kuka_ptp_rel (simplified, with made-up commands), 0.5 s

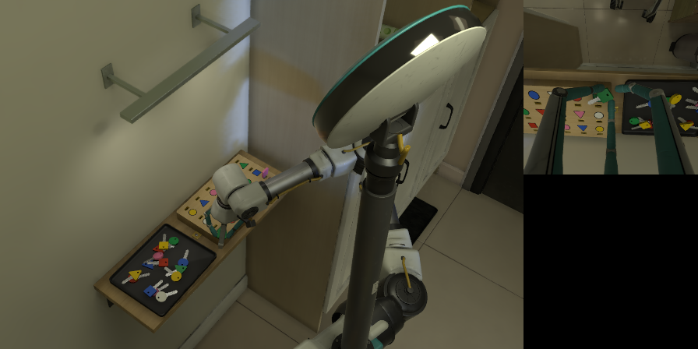R joints 113 36 -101 119 94 -82 5, 563 -68 52, 16 0 -99, 23 97 4, 26, tips 0 -20 200, 14 8 199, -17 12 200. Torso joints 299. Base. Camera -318 537 1514, 51 -43 -74, -62 -78 3

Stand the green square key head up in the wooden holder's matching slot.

PTP_REL {A1 -5.94, A2 10.08, A3 -1.08, A4 14.66, A5 -34.73, A6 5.09, A7 59.34}
GRIP(11.0)
SET_torso({t1 -1.6})
SET_base({forward 0.1, left -0.4, turn_left 0.01})
